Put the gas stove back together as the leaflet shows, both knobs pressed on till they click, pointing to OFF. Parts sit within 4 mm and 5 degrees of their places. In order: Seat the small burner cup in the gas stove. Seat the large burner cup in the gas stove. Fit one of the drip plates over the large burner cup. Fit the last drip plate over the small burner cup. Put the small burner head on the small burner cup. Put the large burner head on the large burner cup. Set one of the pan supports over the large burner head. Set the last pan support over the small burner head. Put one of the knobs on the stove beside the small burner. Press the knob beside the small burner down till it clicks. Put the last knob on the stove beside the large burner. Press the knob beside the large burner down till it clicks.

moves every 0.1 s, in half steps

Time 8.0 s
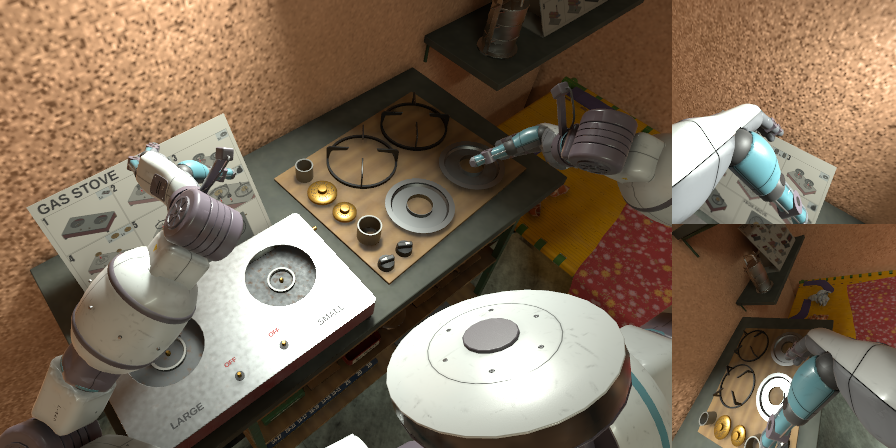C554 R585680428427564525561543567119t521486652i530630654m506630655e706685367 L438667406513561578596512476119t521513652i530370654m506370654e394710295

hold
Ri499500500m500498500
Ri497500500m500476498
Ri494500500m501446482
Ri493500499m502434454
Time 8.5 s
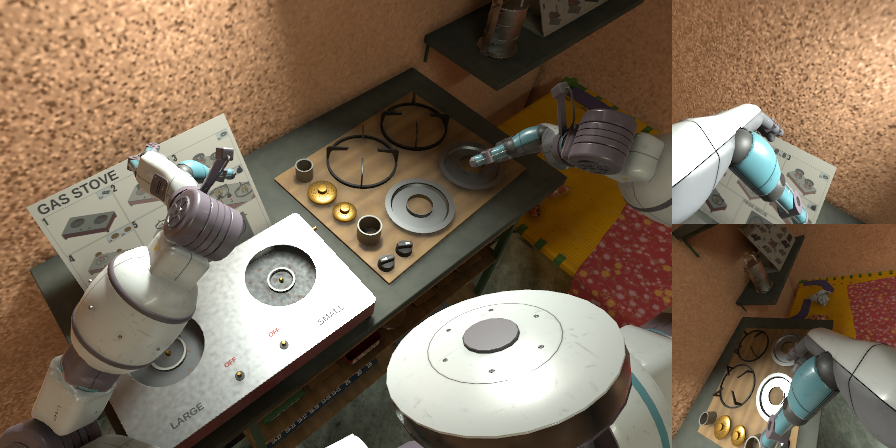C554 R585680428427564525561543567102t521486652i525629653m506588644e706685367 L438667406513561578596511476119t521513652i530370654m506370654e394710295

Rm502453449
Rm502480464
hold
Rm500498492
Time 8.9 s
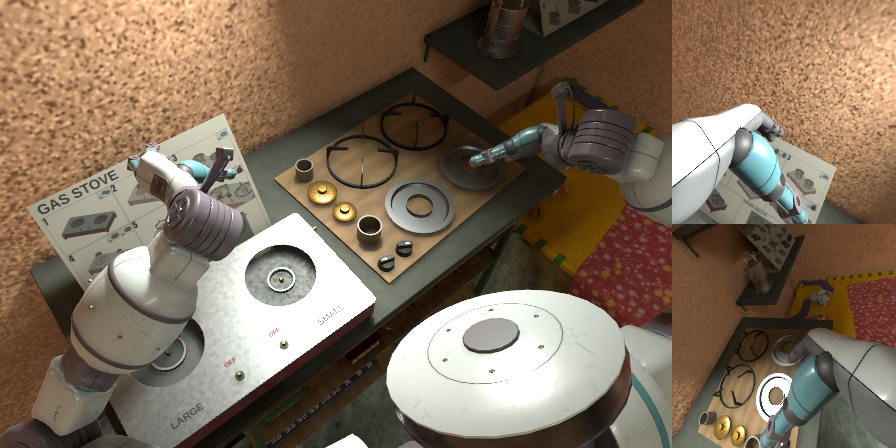C554 R585680428427564525561542567084t521486652i522625654m508555598e706685367 L438667406513561578596511476119t521513652i530370654m506370654e394710295

Ri499499500m500500494
R491504504t500503501i499496500m500500496 L493492496
R475510510t500507501i500493500 L482478491500498500500
R453518518503500499500t500510501i500493499 L469466485500494500500
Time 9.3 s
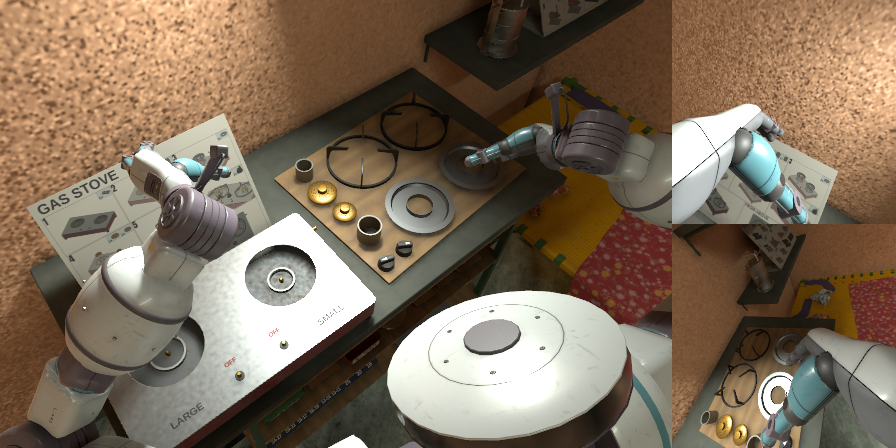C554 R581681429427564526561542567074t522492653i521617656m508555593e702691373 L436663404512561579597511477119t521513652i530370654m506370654e394709294

R434526525505498496500t500511501i500493499 L458456480500490500500
R421530528508498495500t500510500i500493499e416552591 L452448474500488500500
R412532530510498495500t500510500i500492500e416534579 L450442471500488500500
R408534529513496494500t500511500i500490500e416530572 L454444471500490500500
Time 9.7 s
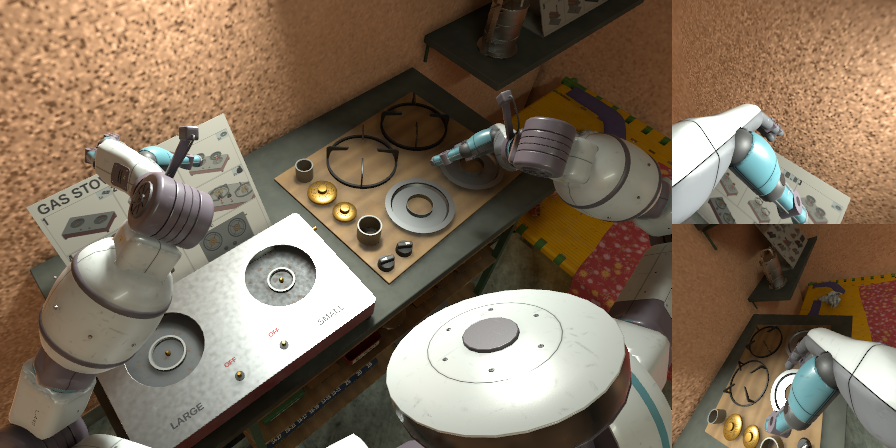C554 R567687435429565528561537570058t522503653i521609655m508555593e684704393 L427653400506561579598511484119t521513652i530370654m506370654e392702292

R407538531514496492500t500511500i500495500e421518564 L463454479500492500500
R407540534514496492500t500504500i500496500e421520557 L476474489
R407538534515496495500t500505500i501492500m500500498e416530551 L490488496
R407540534515496495500t500498500i500499500m500500499e417536544
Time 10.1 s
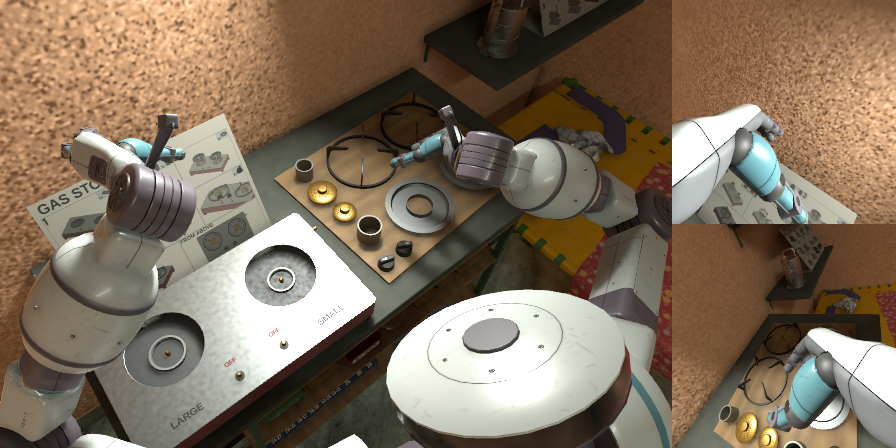C554 R544696443432565532560525576044t522513653i522599655m508555592e666709406 L421646397503561579599511487119t521513652i530370654m506370654e391699291

R410542533515496495500t500502500i500501500 L500500500
R410544533515496495500t500502500m500500501
R410548533515496495500e434508529
R412550534515498495500e442498527
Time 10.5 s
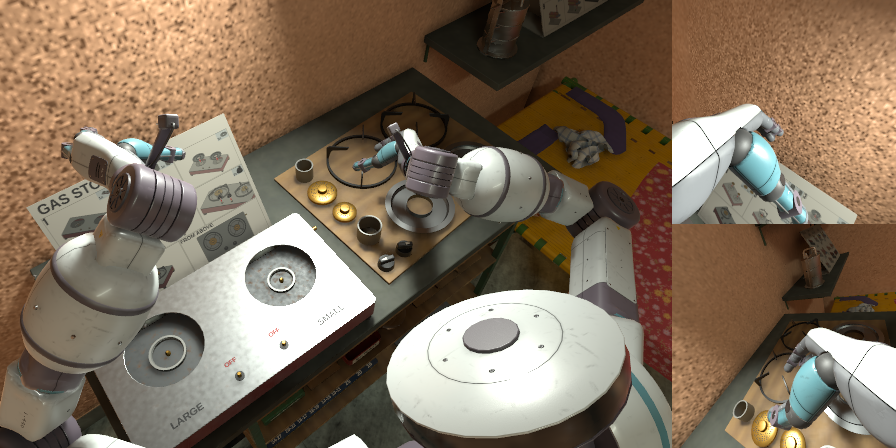C554 R524706451434565537559514580044t522514653i522601655m508555593e649714413 L421647397503561579599511487119t521513652i530370654m506370654e392699291

R416550534515496495500
R417554533515496495500
R421560535515496495500
R425564533512496496500
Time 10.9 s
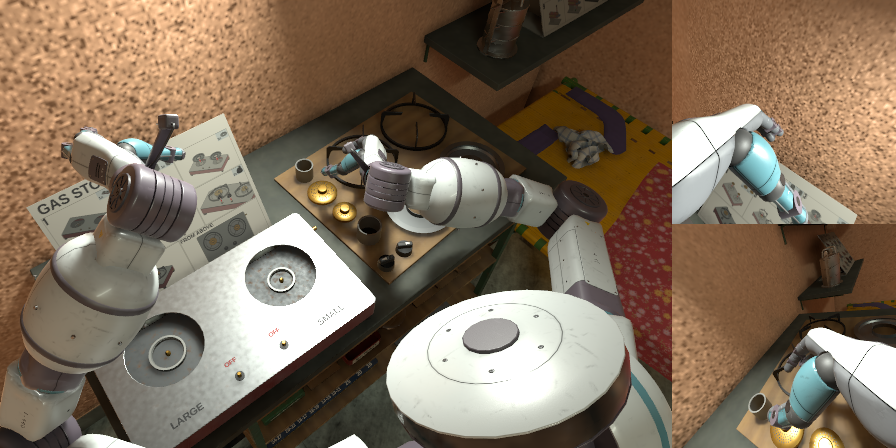C554 R507718458436564542557503582043t522514654i522601655m508555593e636718418 L421647397503561579599511488119t521513652i530370654m506370654e392699291

R435566532508498498500
R447562528
R465550521503500502500
R481534514
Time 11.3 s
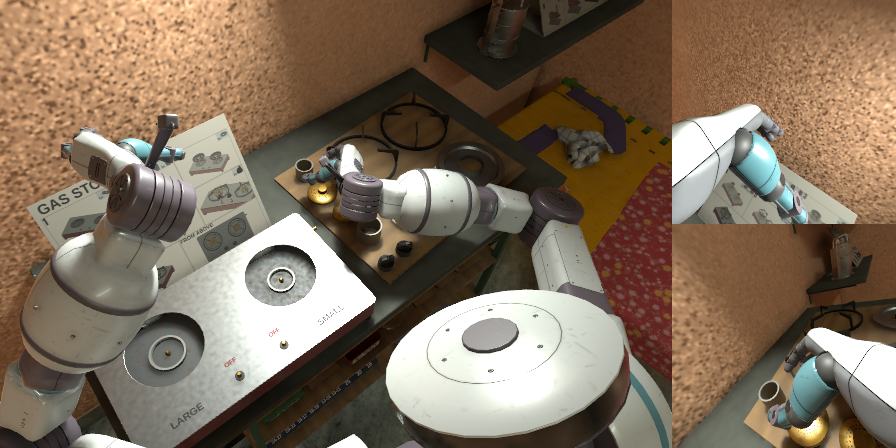C554 R496730464436563543556500583043t522514654i522601655m508555593e626724418 L421647397503561579599511487119t521513652i530370654m506370654e392699291

R494516506
R499504502500500500500
hold
hold
R493506507t500502500i500497500
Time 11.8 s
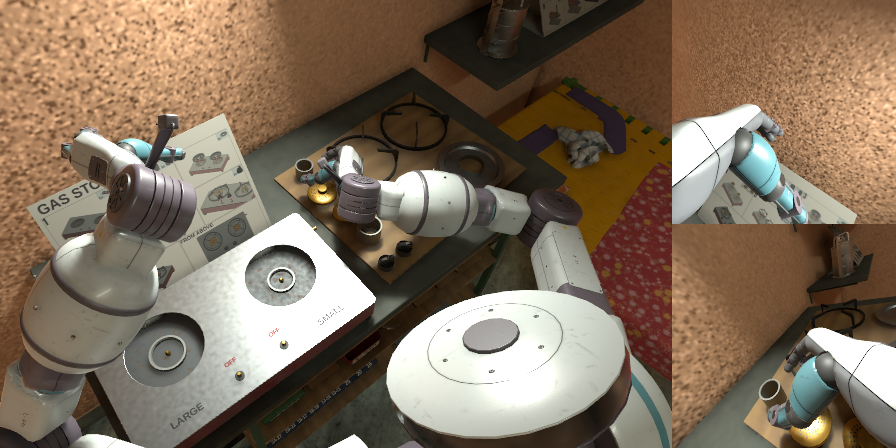C554 R496731464436563544556500583043t522514654i522601655m508555593e626725418 L421646397503561579599511487119t521513652i530370654m506370654e392699291

R485512516t500505500i500495500e491494504
R475522524502500501500e485482509
R469526526t500504500i500495500e481476511
R473526521t500504500i500495500e485480509
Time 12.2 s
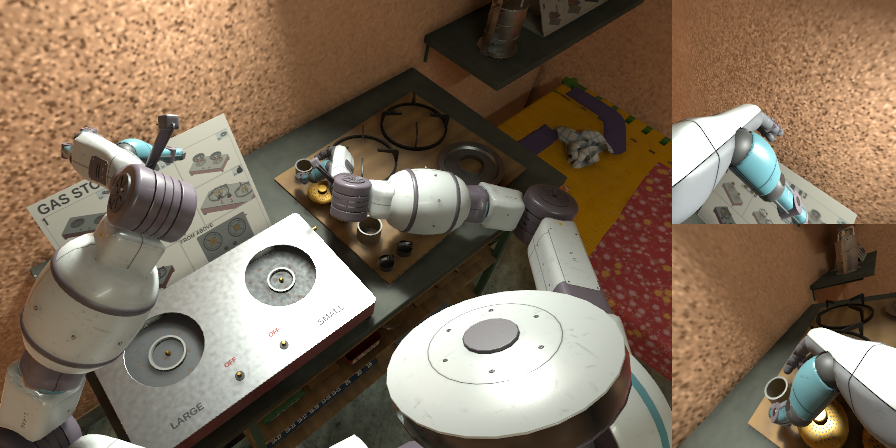C554 R491735469435562544556500583036t522519654i522596655m508555593e622722420 L421647397503561579599511487119t521513652i530370654m506370654e392699291

R481516514i500495500e487486506
R492510505t500504500i500495500
Rt500504500i501495500
R500500500t500504500i501495500
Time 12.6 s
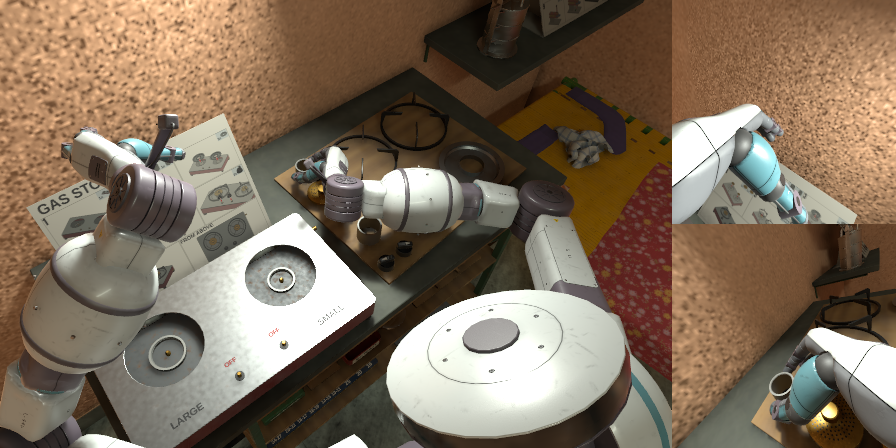C554 R488738470435562544556500583029t522523654i522590655m508555593e620721420 L421646397503561579599511487119t521513652i530370654m506370654e392699291

Rt500505500i501495500
Rt500500499i500498500
Rt500504499i500496499m500500499
Rt501509498i501491498m500499496
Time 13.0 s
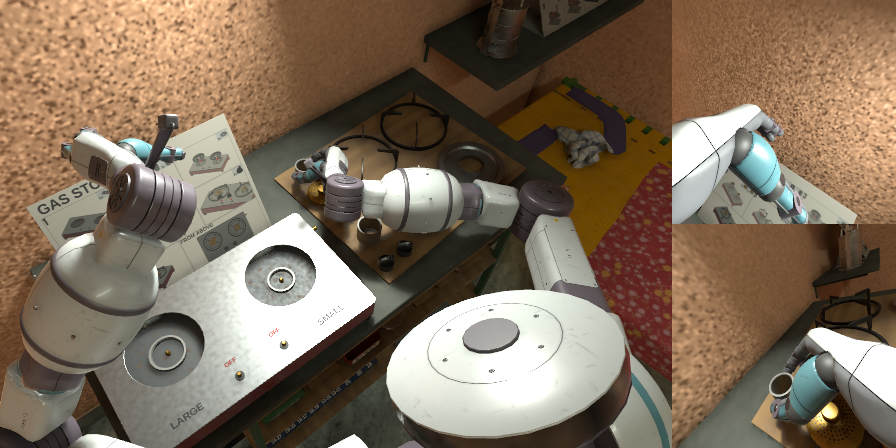C554 R488738471435562544556500583027t521525653i523588655m508555593e620721420 L421647397503561579599511487119t521513652i530370654m506370654e391699291

Rt501514498i501488497
R500496500m500500496
R501482498t501513498i501488498m500500496
R500462493m500500496
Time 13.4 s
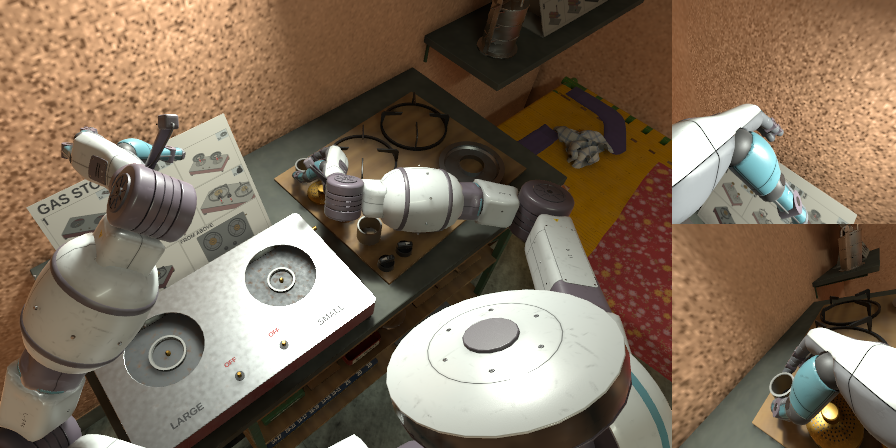C554 R488736470435562544556500583024t521526653i522587654m509554588e620720420 L421647397503561579599511487119t521513652i530370654m506370654e392699291

R497446472500496500500m500500496
R493438448500490500500m500500496
R492444431500480500500
R493452422500470500500m500500496
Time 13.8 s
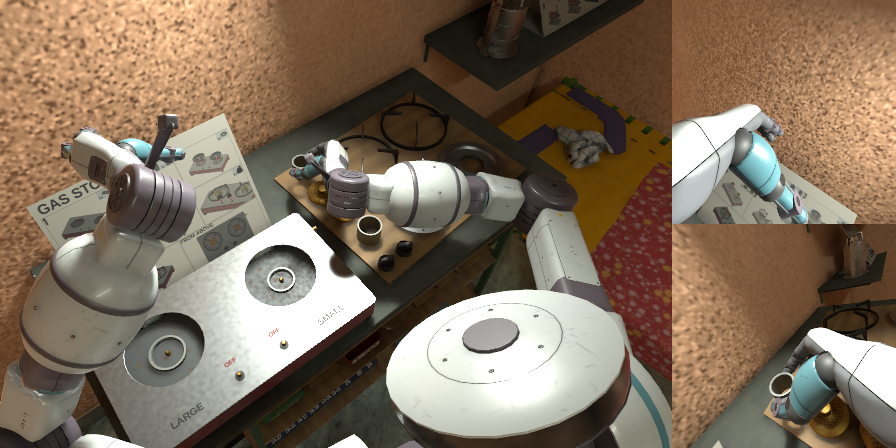C554 R487724460432562539549500587024t521526653i522587655m509554583e621716421 L421647397503561579599511487119t521513652i530370654m506370654e391699291

R495466419500464500500
R493472417500462500500
R491476418500462500500m500502498
R489478417498462499500
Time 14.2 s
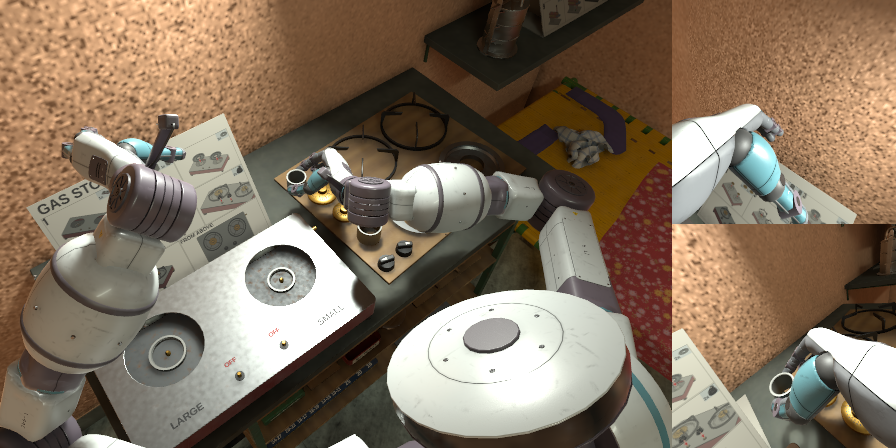C554 R485717441424562520525499597024t521526653i522587655m509555579e629713421 L421646397503561579599511487119t521513652i530370654m506370654e392699291

R490482415498462499500e528482497
R492482416500464500500e528484497
R490484415500464500500e521490497
R490488415498462499500e518490497
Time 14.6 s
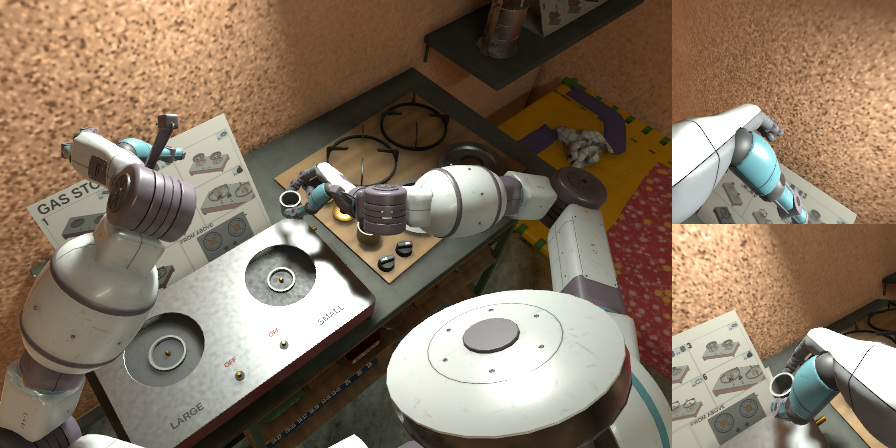C554 R483713424422563502502498600025t521526653i522587655m509556578e633710420 L421646397503561579599511487119t521513652i530370654m506370654e391699291

R490492415498462499500e514492497
R487494416499462502500e511494498
R487502413499462502500
R488514414498464499500
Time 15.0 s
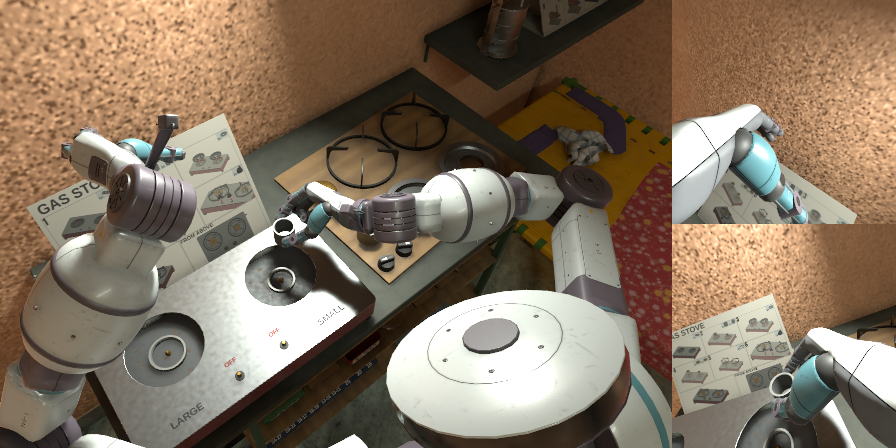C554 R480712405425563481474498597025t521526653i522587655m509556578e635709420 L421647397503561579599511487119t521513652i530370654m506370654e391699291

R489532424498470499500
R492550438499480502500
R495552463499490502500
R499542487
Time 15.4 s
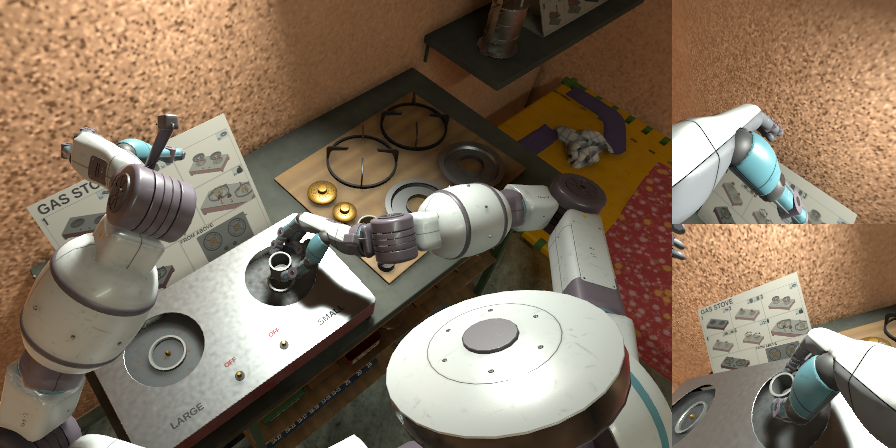C554 R478721389430563467457498590025t521526653i522587655m509556578e634715419 L421647397503561579599511487119t521513652i530370654m506370654e392699291

R499524497
R500508500
hold
hold
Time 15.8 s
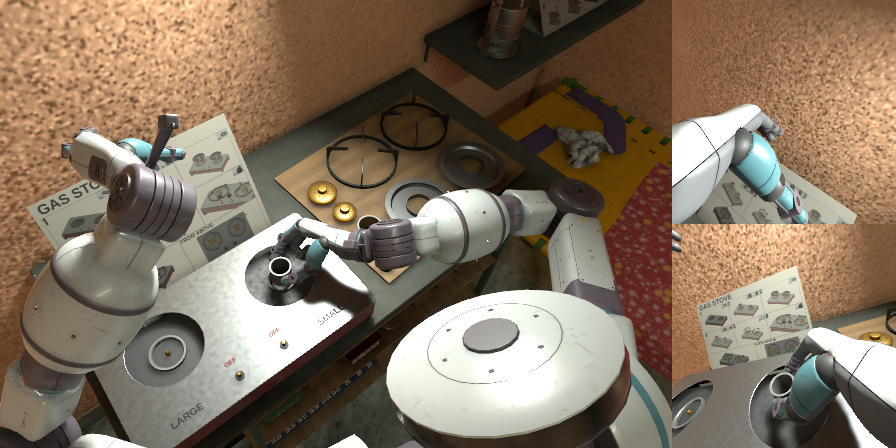C554 R478724388430563467457499590025t521526653i522587655m509556578e634717418 L421646397503561579599511487119t521513652i530370654m506370654e392699291

hold
R500504500e502494501
R498510499498500499500
R498512499
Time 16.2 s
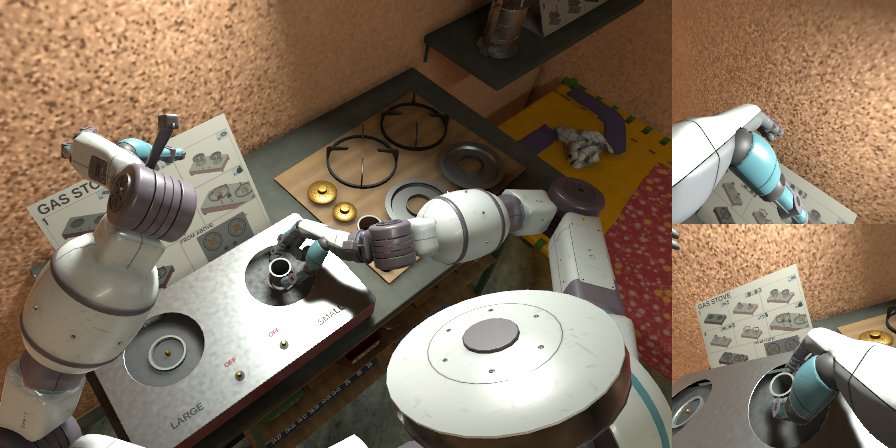C554 R478726388430563467457499590025t521526653i522587655m509556578e635716418 L421646397503561579599511487119t521513652i530370654m506370654e392699291

R500512500
R500510500
R500508500
R500508500
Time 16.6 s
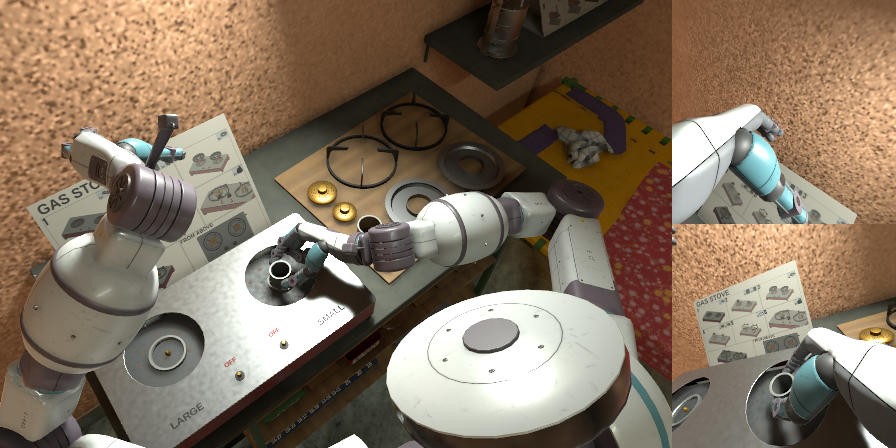C554 R478728388430563467457499590025t521526653i522587655m509556578e635718418 L421647397503561579599511487119t521513652i530370654m506370654e391699291

R500506500
R500506500
R500506500
R500506500
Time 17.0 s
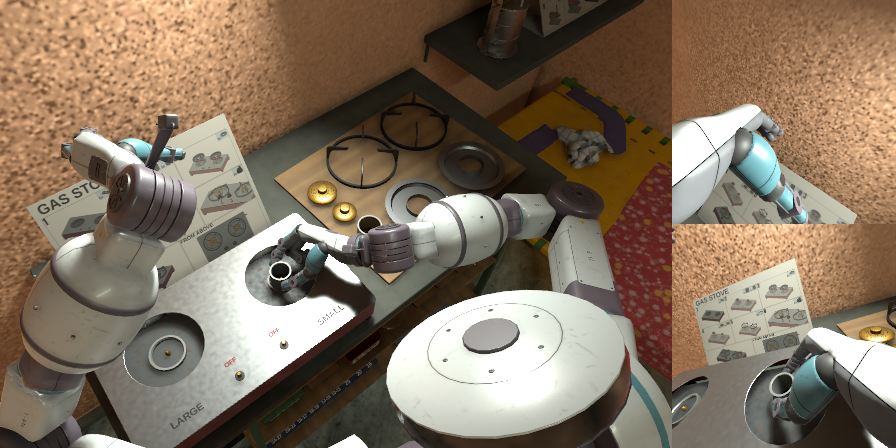C554 R478729388430563467457499590025t522526653i522587655m509556578e635719418 L421646397503561579599511487119t521513652i530370654m506370654e391699291

R500500500
hold
hold
hold
hold
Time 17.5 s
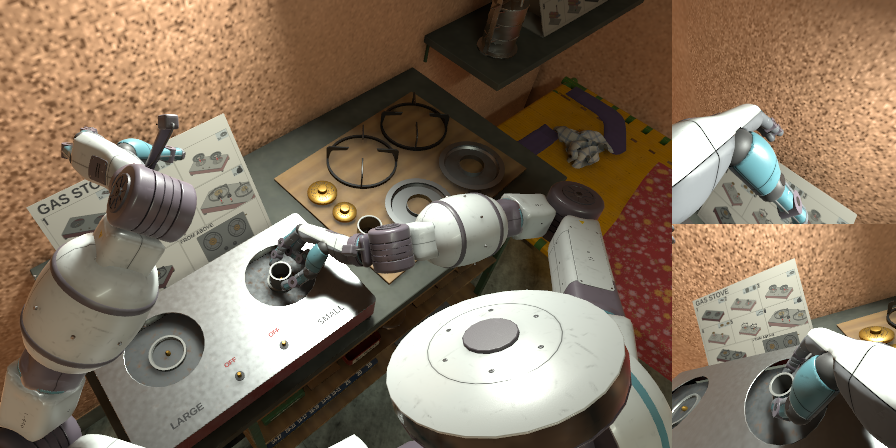C554 R478729388430563467457499590025t522526653i522587655m509556578e635719418 L421646397503561579599511487119t521513652i530370654m506370654e391699291

hold
R500500500t500511498i502489498
R500498500t500505499i501495499
Rt500499500i499500500
Ri500501500
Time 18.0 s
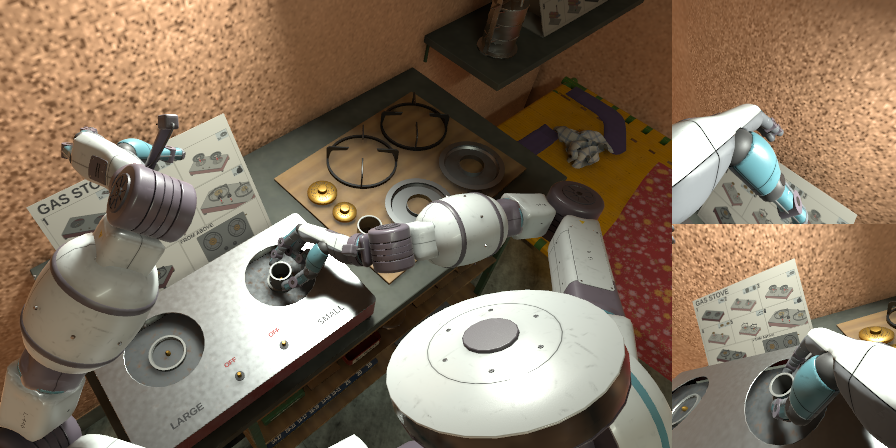C554 R478728388430563467457500590027t521525653i522588655m509556578e635718418 L421647397503561579599511487119t521513652i530370654m506370654e391699291

R500496500i500501500
R500488500t501500500i500501500
R500474500t501498500i500502500
R503460502t500494500i499506500m500499502
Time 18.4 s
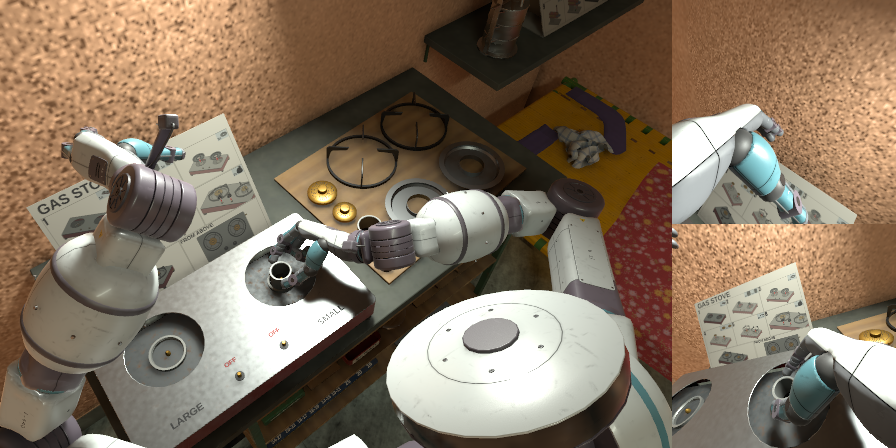C554 R478725388430563467457500590029t522524653i522590655m509556578e634717418 L421647397503561579599511487119t521513652i530370654m506370654e391699291

R525456516t500491500i499510500m500499507
R551464532501502498500t499490500i499511500
R571480548502506497500t500489500i500511500m500500507e588464478
R585496556502508497500t500492500i500509500m500500507e601466465
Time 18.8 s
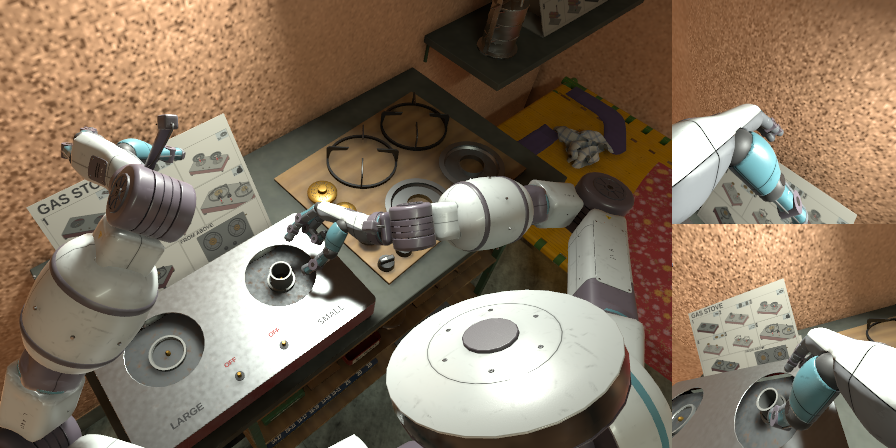C554 R490718396430564470459499591048t521511653i521604655m509555587e646710416 L421646397503561579599511487119t521513652i530370654m506370654e391699291

R591508558502508497500t500496500i500505500m500500506e608474453
R591512558502508497500m500500505e605480446
R588516559500510496500e599478445
R588520559500510496500e590476441
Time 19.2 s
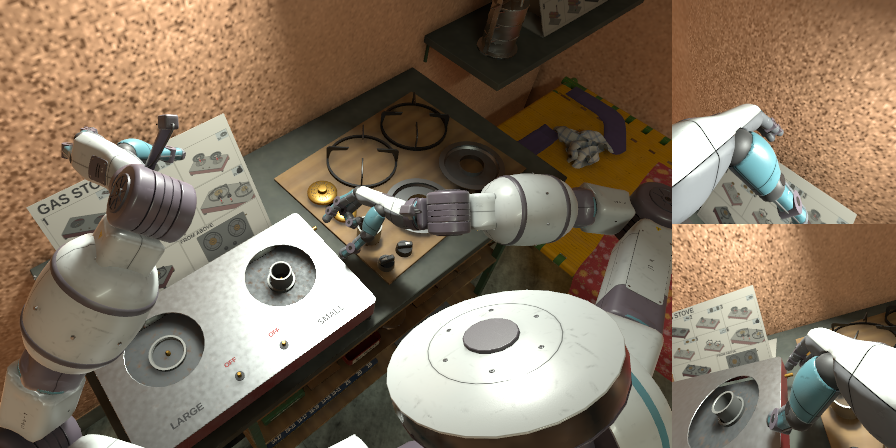C554 R507721408430566474465499594052t521509653i521607655m509555593e669705405 L421646397503561579599511487119t521513652i530370654m506370654e391699291

R588520559502510497500e587476437
R588522559502508497500e581474436
R585522556500508496500
R578520552
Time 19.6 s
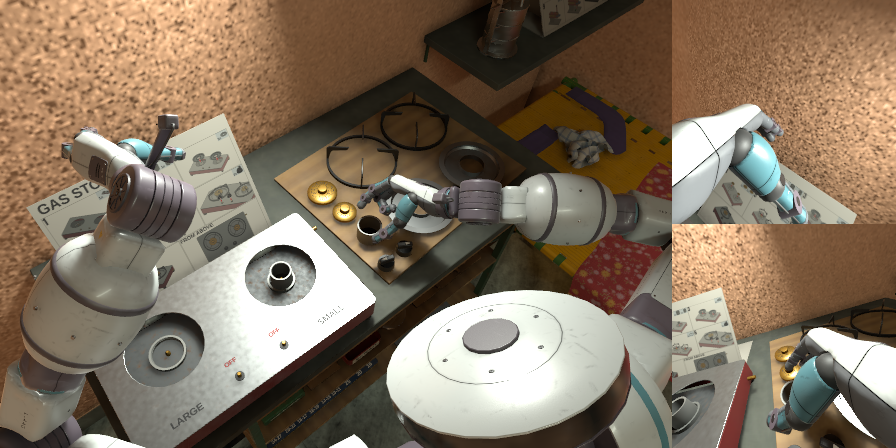C554 R529726422430569480472499596052t521509653i521607655m509555593e687699391 L421646397503561579599511487119t521513652i530370654m506370654e391699291

R561516539501502498500
R539512527
R517506514
hold
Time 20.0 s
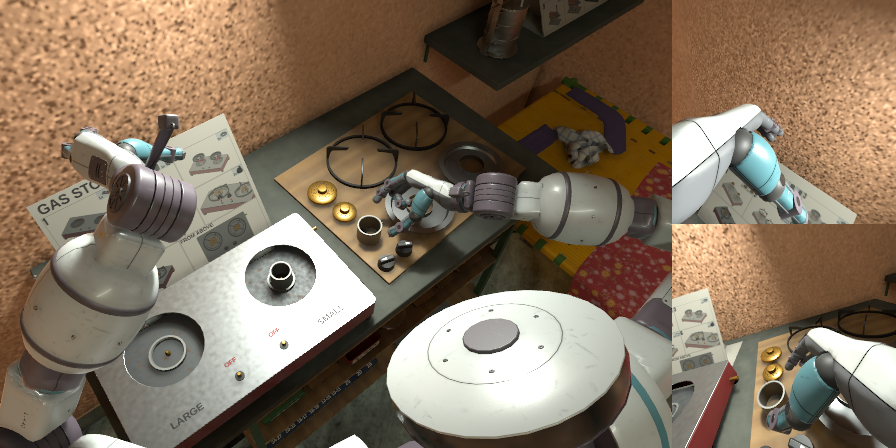C554 R536728427430569481472498596052t521509653i521607655m509555593e694697384 L421646397503561579599511487119t521513652i530370654m506370654e391699291

R500500500
hold
R498502499t500503500
R492510497500502500500t500506500i500497500
R483520494
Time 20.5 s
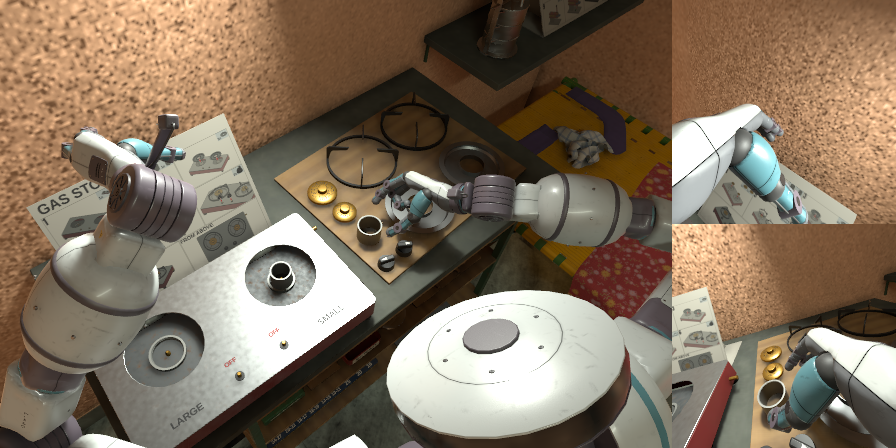C554 R535730427430569481473498596047t521513653i521605655m509555593e693697384 L421646397503561579599511487119t521513652i530370654m506370654e391699291

R472530492t500505500i500497500
R466534490t500504500i500496500
R470530491t500504500
R478522493500502500500t500504500i500496500
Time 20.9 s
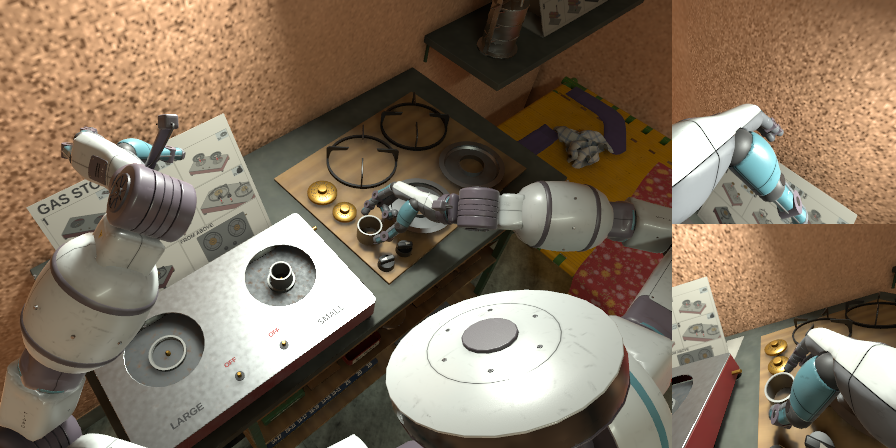C554 R529736425430569481473499596040t521518653i521601655m509555593e688702389 L421647397503561579599511487119t521513652i530370654m506370654e391699291

Rt500504500i500495500
Ri500495500
R501500498t500503500i500495500
Rt500503500i500494500
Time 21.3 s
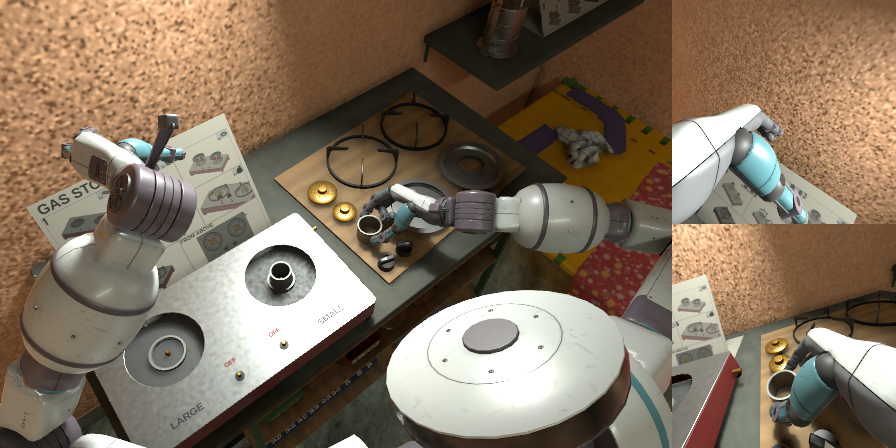C554 R528737424430569482474499596035t521520653i521596655m509555593e687703390 L421646397503561579599511487119t521513652i530370654m506370654e391699291

Rt500499500i500498500
Rt501504499i501494499m500499498
Rt501510499i502490499m500499496
Rt501514498i502488498
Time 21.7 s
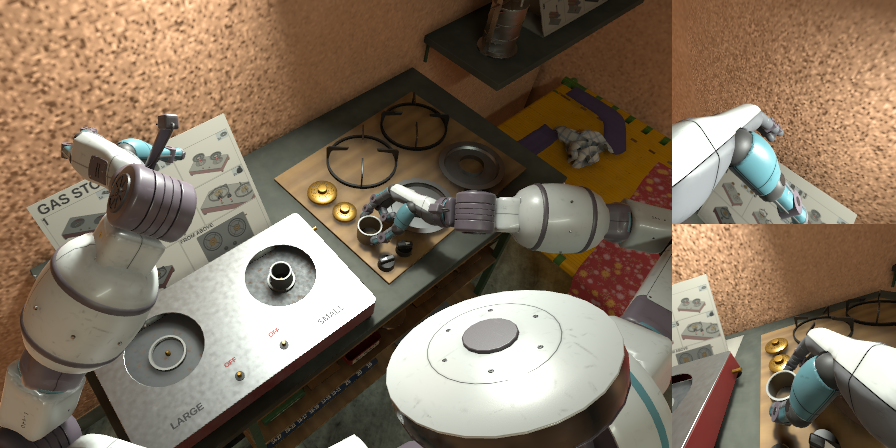C554 R528737424430569482474499596033t521521653i522594655m509554590e687703390 L421647397503561579599511487119t521513652i530370654m506370654e391699291

R500496500m500500496
R499480502t501514498i501486498m500500496
R496460500m500500496e496480507
R483438486500498500500m500500496
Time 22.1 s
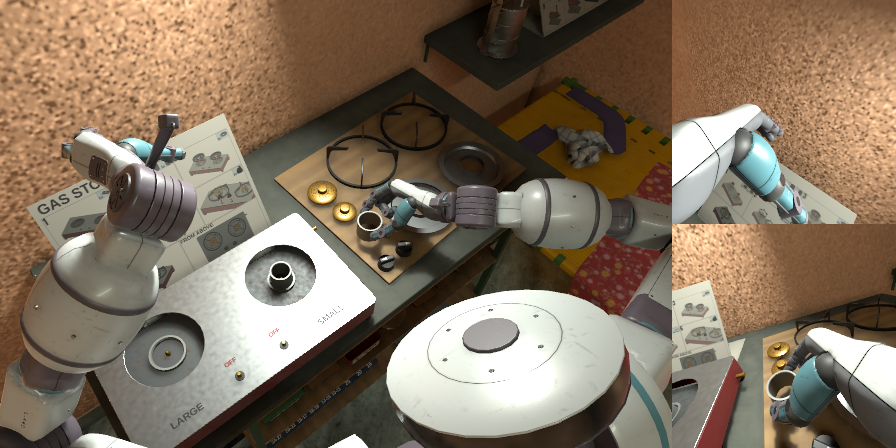C554 R527731424430569482474499596032t521522653i521594655m509554585e687701390 L421646397503561579599511487119t521513652i530370654m506370654e391699291

R465424473500496500500m500500496
R445428460498492499500
R430440453500488500500m500500496
R422454448500484500500
